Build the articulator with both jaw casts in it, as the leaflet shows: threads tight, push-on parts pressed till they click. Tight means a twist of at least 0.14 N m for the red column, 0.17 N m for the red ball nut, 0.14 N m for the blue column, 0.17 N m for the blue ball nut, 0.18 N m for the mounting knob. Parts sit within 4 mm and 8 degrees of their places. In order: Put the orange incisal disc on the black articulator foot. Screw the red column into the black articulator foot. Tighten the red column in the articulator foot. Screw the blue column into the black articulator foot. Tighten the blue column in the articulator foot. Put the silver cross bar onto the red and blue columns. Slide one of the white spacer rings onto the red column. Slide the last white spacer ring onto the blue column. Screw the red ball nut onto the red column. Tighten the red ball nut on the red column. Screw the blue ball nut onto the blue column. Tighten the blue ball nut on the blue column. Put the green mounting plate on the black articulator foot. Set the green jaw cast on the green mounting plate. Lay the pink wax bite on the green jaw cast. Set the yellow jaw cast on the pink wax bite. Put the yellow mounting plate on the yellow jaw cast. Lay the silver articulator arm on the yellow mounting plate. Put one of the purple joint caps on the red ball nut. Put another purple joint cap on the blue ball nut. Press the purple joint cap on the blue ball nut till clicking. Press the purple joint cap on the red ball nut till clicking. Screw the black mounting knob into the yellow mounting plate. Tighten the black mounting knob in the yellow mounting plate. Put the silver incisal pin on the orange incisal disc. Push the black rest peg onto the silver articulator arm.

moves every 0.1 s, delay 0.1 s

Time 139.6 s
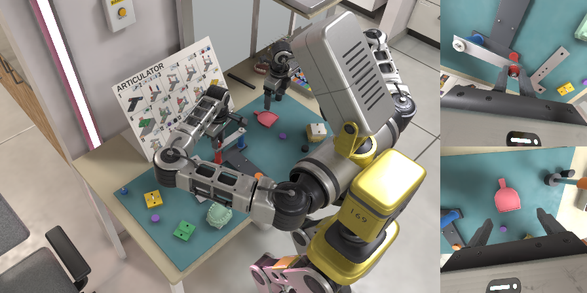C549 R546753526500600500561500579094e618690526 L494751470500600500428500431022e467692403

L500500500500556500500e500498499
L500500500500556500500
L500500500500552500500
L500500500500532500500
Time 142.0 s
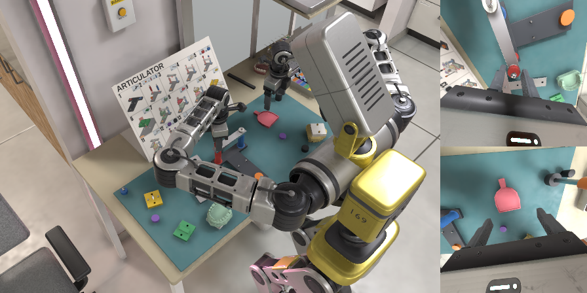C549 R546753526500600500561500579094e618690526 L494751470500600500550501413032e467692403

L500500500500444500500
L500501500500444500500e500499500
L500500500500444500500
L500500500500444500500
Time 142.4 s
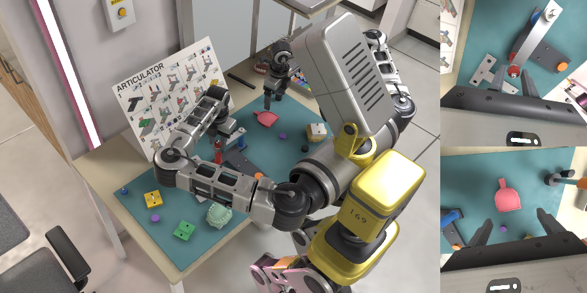C549 R546753526500600500561500579094e618690526 L494751470499600500595501469032e467692403

L500500500500444499500e500499500
L500500500500444499500
L500500500500443500500
L500500500500443500500e500497499
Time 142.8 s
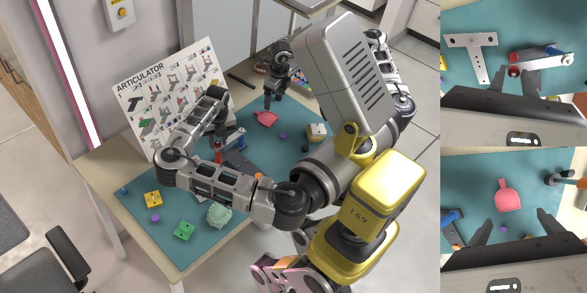C549 R546753526500600500561500579094e618690526 L494751470500600500586500551032e467692404

Re500500500 L500500500500444500500
L501499500500444500500
L500500500500444500500
L500501500500448500467
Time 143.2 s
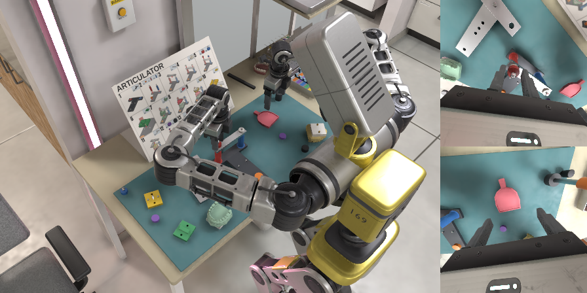C549 R546753526500600500561500579094e618690526 L494751470500600500518500598032e467690404

L500500500500467500500
hold
hold
L500500500500504500500
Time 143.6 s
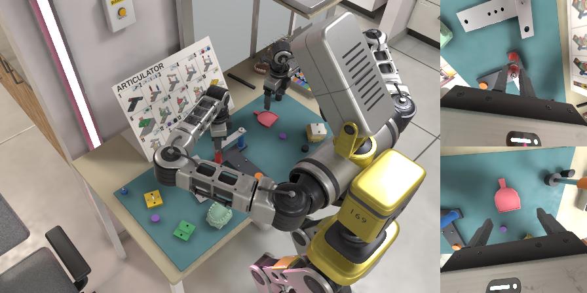C549 R546753526500600500561500579094e618690526 L494751470500600500489500599023e467691404

L500500500500523500500
L500500500500544500500
L500500500500553500500e500500500
L500500500500554500500
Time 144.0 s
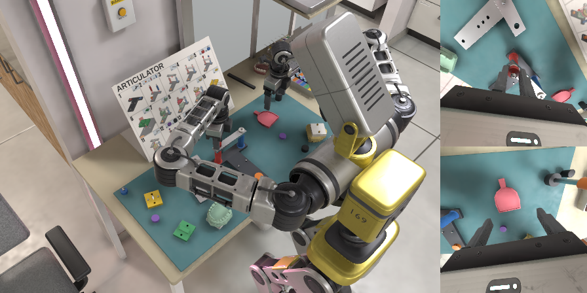C549 R546753526500600500561500579094e618690526 L494751470500600500551500586023e467691403

L500500500500555500500
L500500500500555500500e500500500
L500500500500555500500
L500500500500555500500
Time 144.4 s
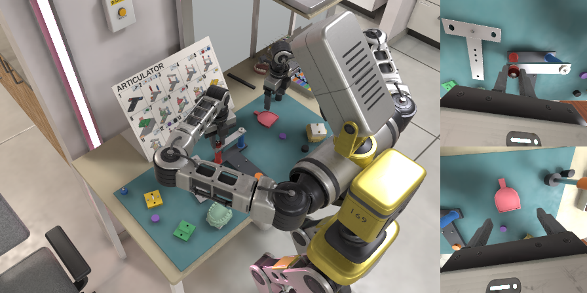C549 R546753526500600500561500579094e618689526 L494751470500600500595500530023e467691404

L500500500500555500500e500498499
L500499500500555500500
L500499500500555500500
L500499500500555500500
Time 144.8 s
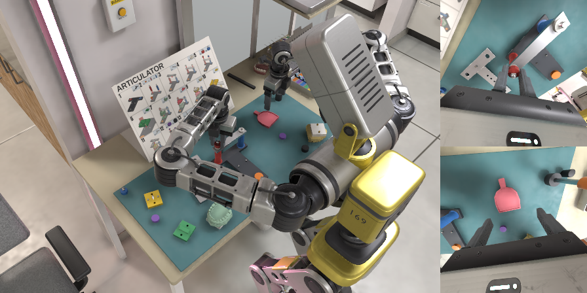C549 R546753526500600500561500579094e618690526 L494751470500600500587500451023e467692403

L500500500500555501500e500498500
L500500500500555501500
L500500500500556500500
L500500500500556500500
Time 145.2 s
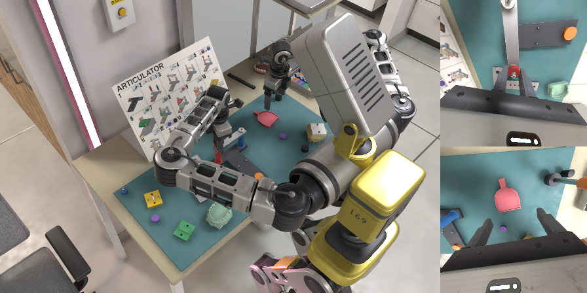C549 R546753526500600500561500579094e618690526 L494751470500600500513500401024e467692404

L500500500500556500500e500500500
L500500500500555500500
L500500500500556500500
L500500500500554500500e500500500
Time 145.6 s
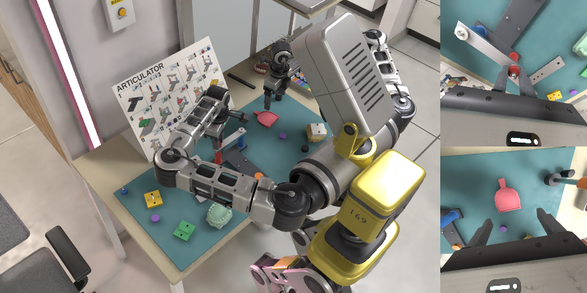C549 R546753526500600500561500579094e618690526 L494751470500600500444500417024e467693403

L500500500500542500500
L500500500500527500500
L500500500500518500500
L500500500500513500500
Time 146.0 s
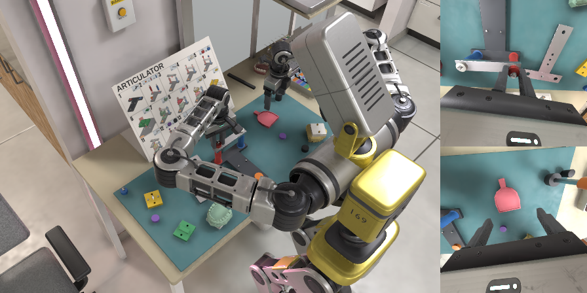C549 R546753526500600500561500579094e618690526 L494751470500600500413500451022e467693403

L500500500500508500500
hold
hold
L500500500500507500500
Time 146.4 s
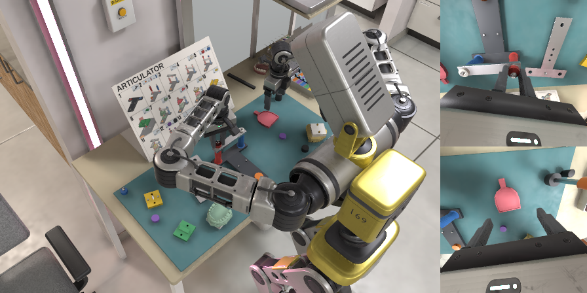C549 R546753526500600500561500579094e618690526 L494751470500600500410500457022e467693403

L500500500500513500500
L500500500500515500500
L500500500500513500500
hold
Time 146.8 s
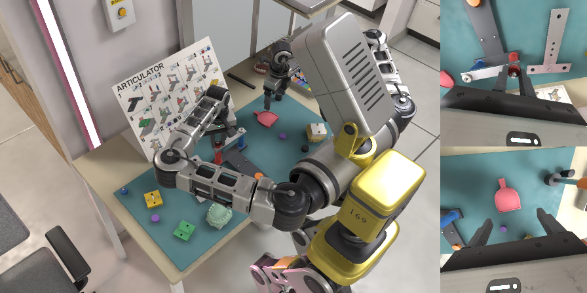C549 R546753526500600500561500579094e618690526 L494751470500600500403500476023e467693403

L500500500500503500500
hold
hold
L500500500500500500511
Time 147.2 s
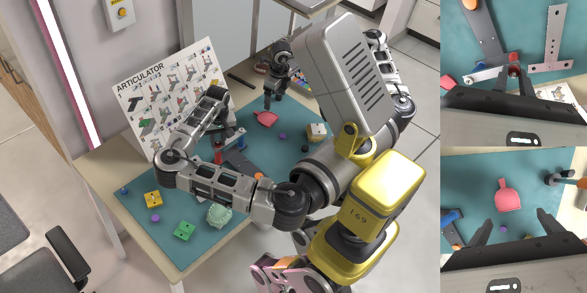C549 R546753526500600500561500579094e618690526 L494751470500600500403500477023e467693403

hold
hold
hold
L500499500
L500491500
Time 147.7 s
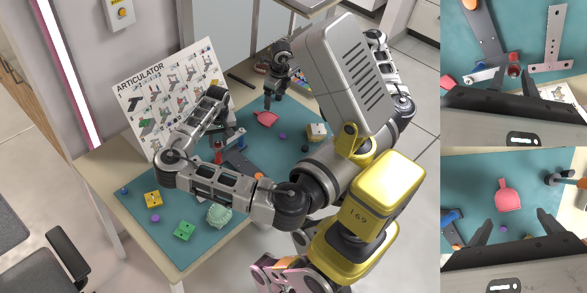C549 R546753526500600500561500579094e618690526 L494751470500600500403500477034e467693403

L499483500e500488499
L496478499500498500500
L493478497500494500508
L485484494500489500500
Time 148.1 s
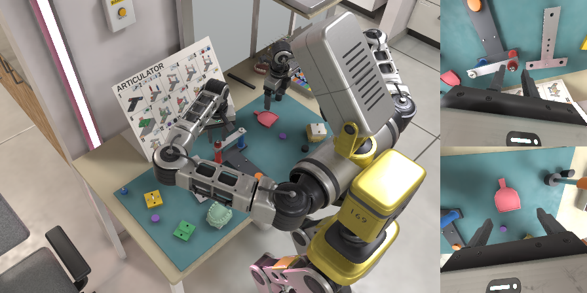C549 R546753526500600500561500579094e618690526 L492742470500600500404500473042e467688402

L478491491500485500500
L469499488500479500500
L463506486500474500500
L458512484500470500500
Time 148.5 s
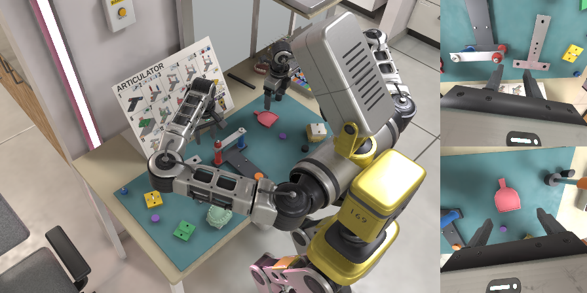C549 R546753526500600500561500579094e618690526 L480741465500600500416500445042e464688394

L456514483500468500500e495503477
L455516482500468500500
L455517483500468500500
L455518483500468500500
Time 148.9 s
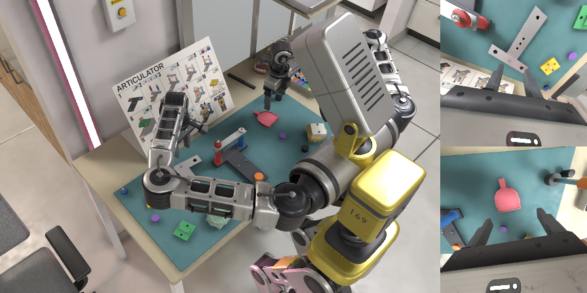C549 R546753526500600500561500579094e618690526 L460748457500600500452500412042e462691385

L455517483500468500500
L455517482500468500500
L455517482500468501500
L455517483500468501500e500505497
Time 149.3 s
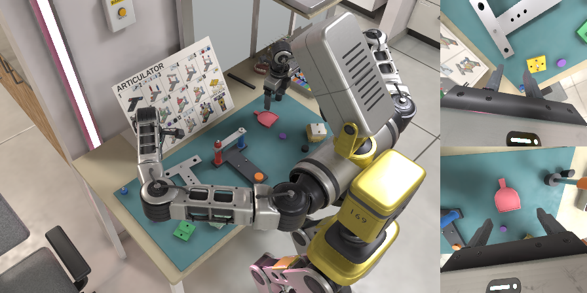C549 R546753526500600500561500579094e618690526 L440755449500600501499501400042e462695380

L456516483500469500500e500503502
L458516484500471500500
L462515486500473500500
L471511490500479501500
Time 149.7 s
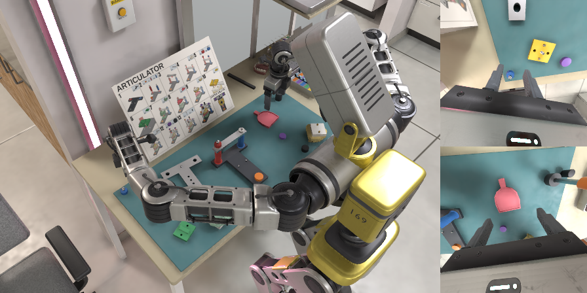C549 R546753526500600500561500579094e618690526 L422762442501600501543500410042e462698383

L479507492500485501500
L487504495500491501500
L493503498500495500500
hold
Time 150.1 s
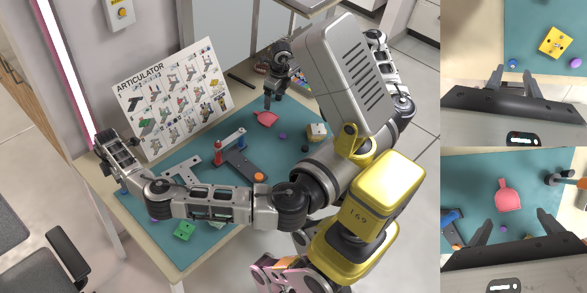C549 R546753526500600500561500579094e618690526 L415765439500600501557500418042e462699385

L499500500
hold
hold
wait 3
L500509501500498500500
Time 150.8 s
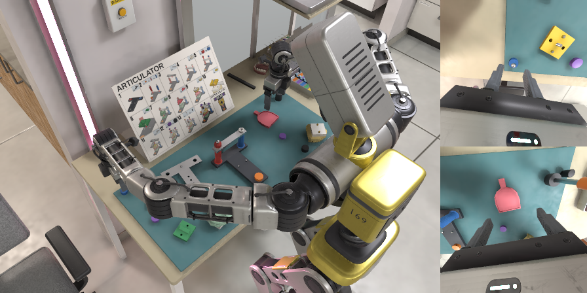C549 R546753526500600500561500579094e618690526 L415765439500600500557500418042e463699386

L501517501500497500500
L501523501
L500523500500499500500
L500517500
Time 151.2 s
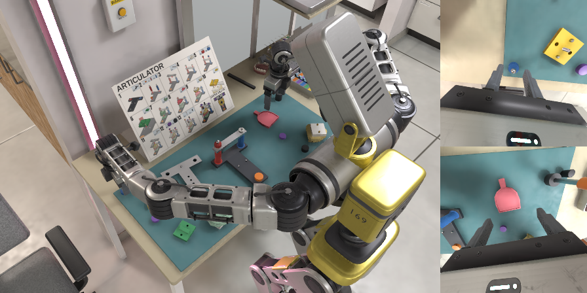C549 R546753526500600500561500579094e618690526 L416775440500600500560500420042e463704388

L500510500
L500504500500500501500
hold
hold
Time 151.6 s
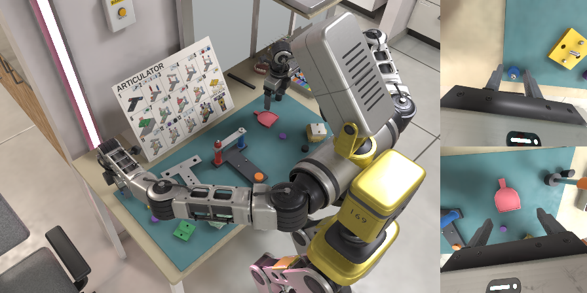C549 R546753526500600500561500579094e618690526 L416776440500600500560501420042e463705388

hold
L500500500500500500460
L500500500500500500460
L500500500500500500466
hold
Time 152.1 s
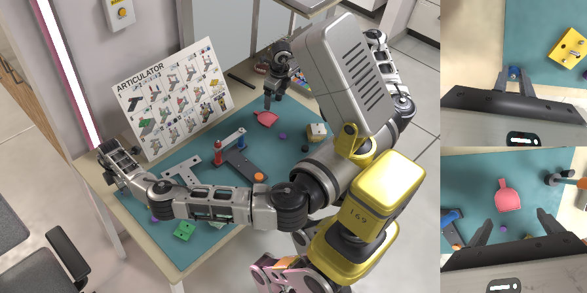C549 R546753526500600500561500579094e618690526 L416776440499600500560501420023e463705388

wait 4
L501492501500499500500
L503484502500498500500
L507481503500493500500
L513483506500488500500
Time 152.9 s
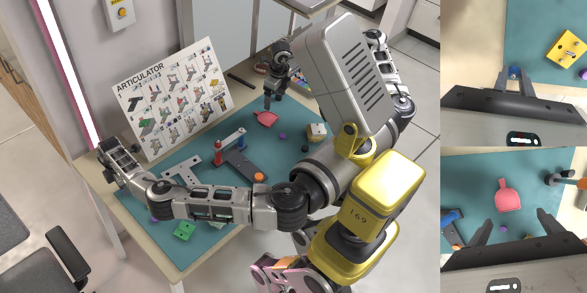C549 R546753526500600500561500579094e618690526 L417772440499600500562501422023e463702386

L519486509500482499500e498489494
L525487513500476499500
L533485516500469500500
L540482520500463500500
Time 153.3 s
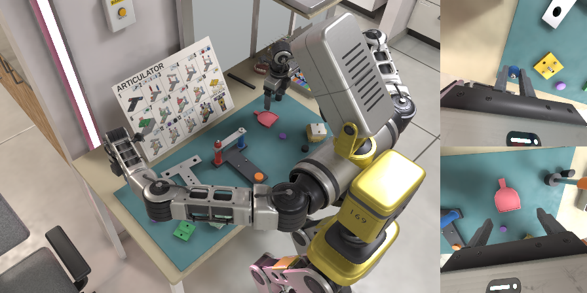C549 R546753526500600500561500579094e618690526 L426766445500600500583500444023e462698383

L543481521500460499500
L545481522500458499500e500489507
L546481522500457499500
L546481522500457499500
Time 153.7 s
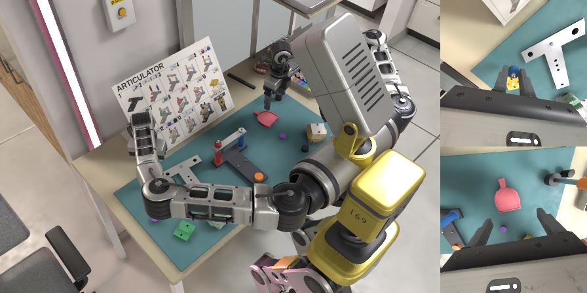C549 R546753526500600500561500579094e618690526 L445757454499600500600501502023e462694385

L545481522500457499500
L545480523500457500500
L545480523500457500500e505489522
L546481522500457499500e507486525
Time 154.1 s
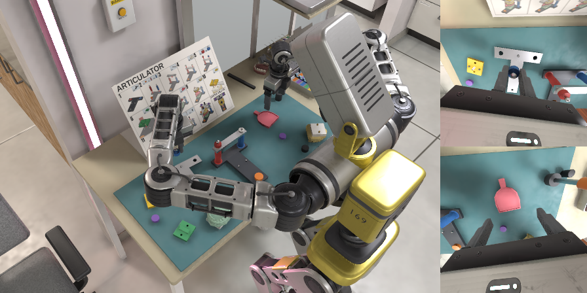C549 R546753526500600500561500579094e618690526 L467748465499600500574501567023e464690393

L545482522500457499500
L545483522500457500500
L546486523500457500500
L547492523501456500500
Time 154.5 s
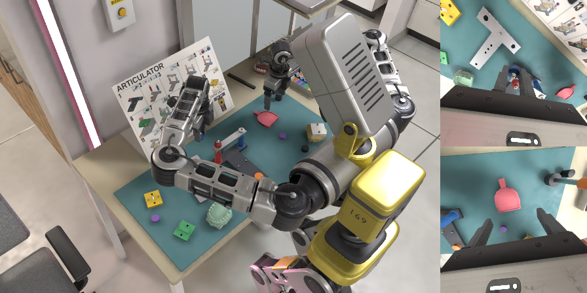C549 R546753526500600500561500579094e618690526 L487740475500600500519501598023e468686406

L545498522501457500500e517492531
L542501521500460500500
L535502517500466500500
L527502514501473500500
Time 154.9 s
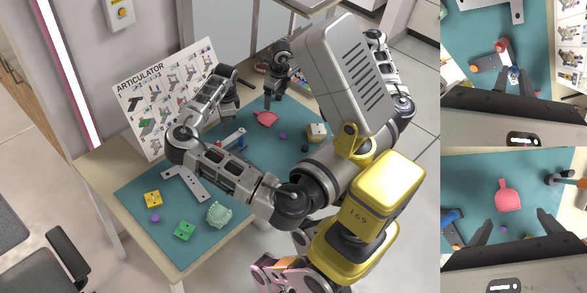C549 R546753526500600500561500579094e618690526 L505740484499600499461500592023e476683419

L519501510501481499500
L514501507501487499500
L512502505500489500500
L510504505500490500500
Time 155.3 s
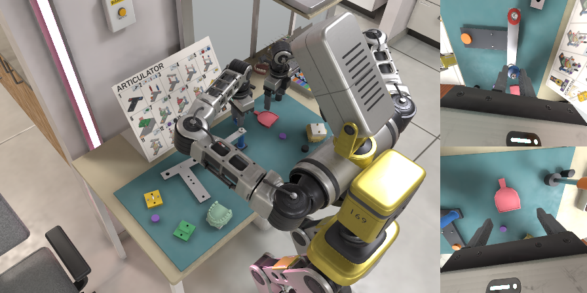C549 R546753526500600500561500579094e618690526 L512741488500600500442500581023e480684424

L507505503500494500500
L503505502500497500500
hold
L500501500
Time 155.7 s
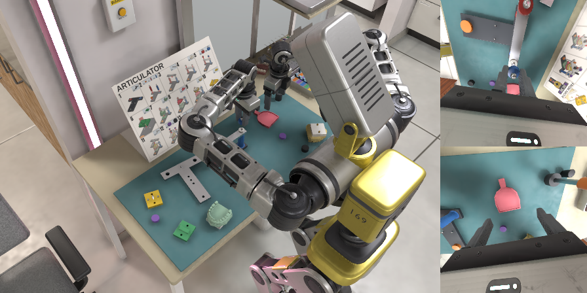C549 R546753526500600500561500579094e618690526 L514743489500600500435500576023e481685425

hold
hold
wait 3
L500507499
L500514499
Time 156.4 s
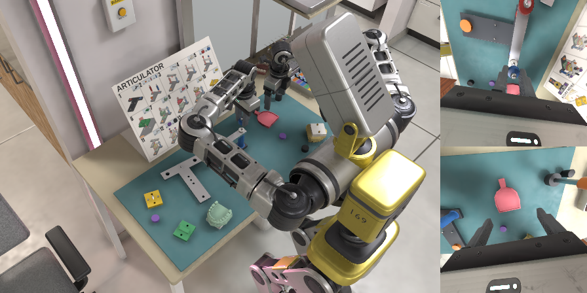C549 R546753526500600500561500579094e618690526 L514744489500600500435500576023e481685425

L500516499
L500513500
L500510500
L500506500
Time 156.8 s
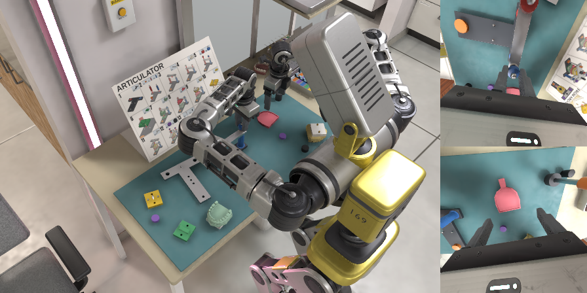C549 R546753526500600500561500579094e618690526 L514750489500600500435500576023e480688425

hold
hold
L500503500500525500500e500500500
L500503500500549500500
L500503500500558500500
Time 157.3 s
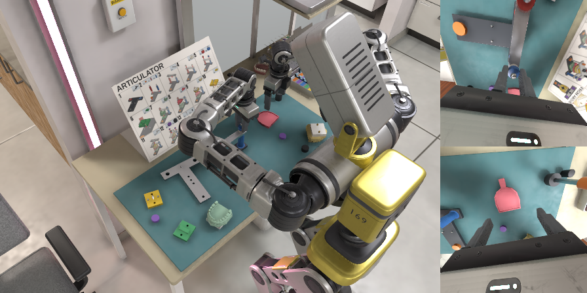C549 R546753526500600500561500579094e618690526 L514750489500600500456500590023e480689425

L500503500500560500500e500501500
L500503499500560500500
L500503499500560500500
L500503499499560500500
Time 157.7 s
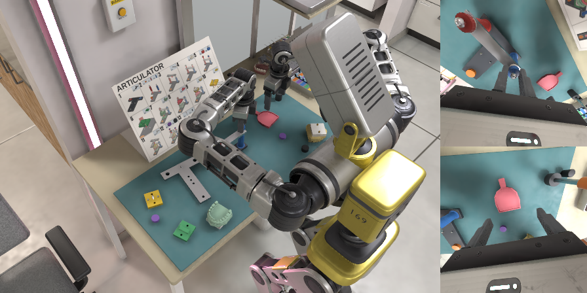C549 R546753526500600500561500579094e618690526 L514750489500600501541499591023e480690425

L500503499499560501500e500502500
L500503499499560501500
L500503499499560500500
L500503499499559500500e500503500
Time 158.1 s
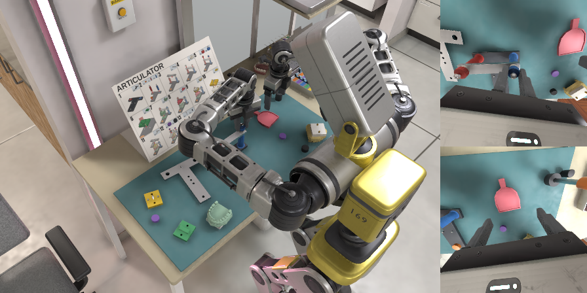C549 R546753526500600500561500579094e618690526 L514750489500600501597500525023e480691425

L500503499499559500500
L499503499499560500500
L499503499500560500500e500500500
L499503499500560500500
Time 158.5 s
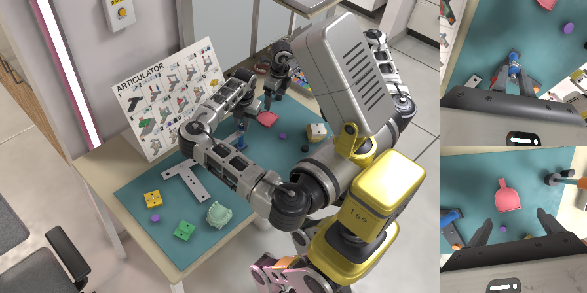C549 R546753526500600500561500579094e618690526 L514750489500600500580500441023e480691425

L499503499500560501500
L499503499499559501500
L499503499499559501500e500501500
L499503499500560500500
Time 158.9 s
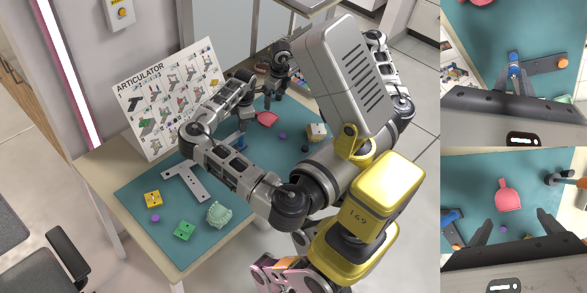C549 R546753526500600500561500579094e618690526 L515750489500600500505500400023e480692425

L499503499500560500500
L499503500499559500500e501500501
L499503500499559501500
L499503500500560501500
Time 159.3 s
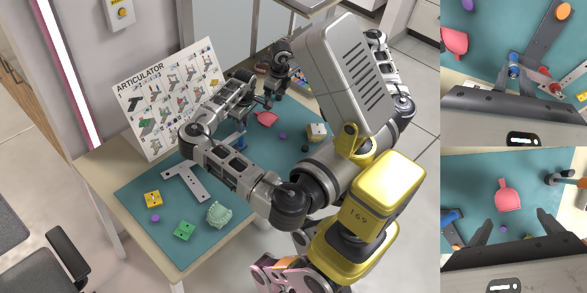C549 R546753526500600500561500579094e618690526 L515750489500600500426500433023e480692425

L499502500500560500500
L499502500500560500500e500500500
L499502500500556500500
L499502500500535500500
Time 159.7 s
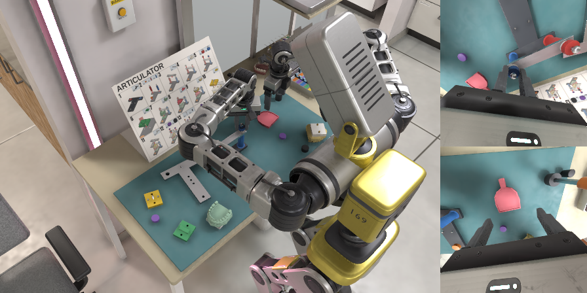C549 R546753526500600500561500579094e618690526 L514750489500600500401500516023e480692425

L500502500500513500500
hold
hold
L500502500499500500510
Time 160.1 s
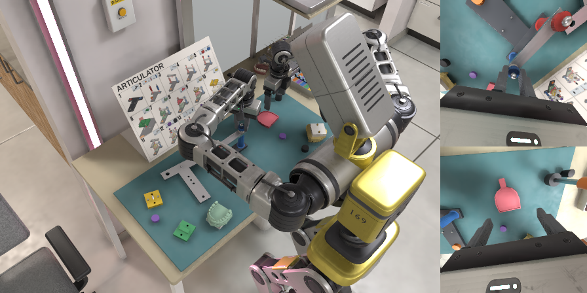C549 R546753526500600500561500579094e618690526 L514750489500600501407500536023e480693425

L500501500499496500500
L500499500500477500500
L500498500501456500500e499498499
L499500500500446500500
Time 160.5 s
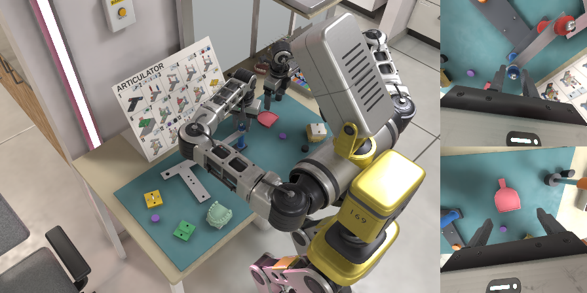C549 R546753526500600500561500579094e618690526 L514750489500600500400500502033e480693425

L499500500500444500500
L500500500500444500500e500498500
L500500500500444500500
L500500500500444500500
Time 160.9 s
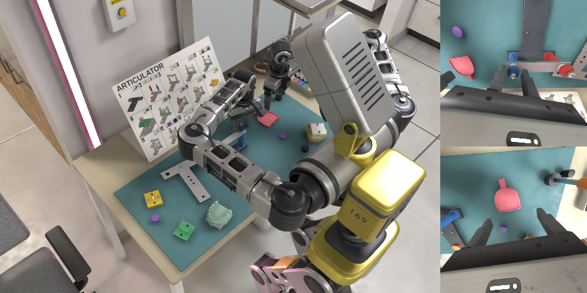C549 R546753526500600500561500579094e618689526 L514750489500600500425500434033e480692425

L500501500500445500500e501497501
L500500500500445500500
L500499500500444500500
L500500500500444500500
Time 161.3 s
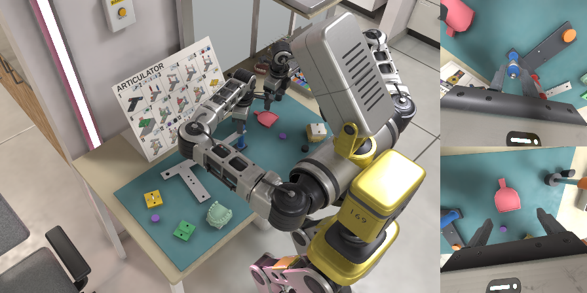C549 R546753526500600500561500579094e618690526 L514750489500600500498500400033e480692425

L500501500500444500500e501497501
L500500500500444500500
L500500500500444500500
L500500500500444500500
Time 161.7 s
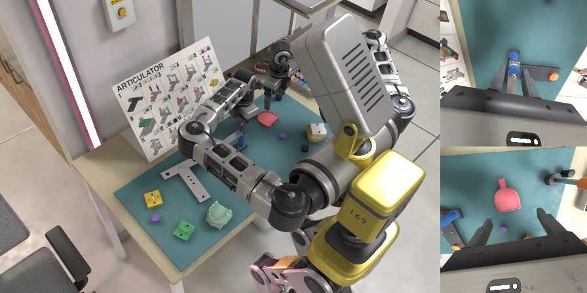C549 R546753526500600500561500579094e618690526 L514750489500600500574500432033e480691425

L500500500500444500500e500498500
L500500500500445500500
L500500500500445500500e501497501
L500500500500444500500
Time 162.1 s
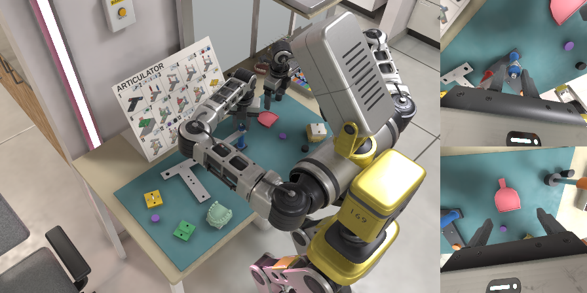C549 R546753526500600500561500579094e618690526 L514750489500600500598500520033e480690425

L500499500500444500500
L501500500500444500500e501497501
L500501500501444500500
L500500500501444500500
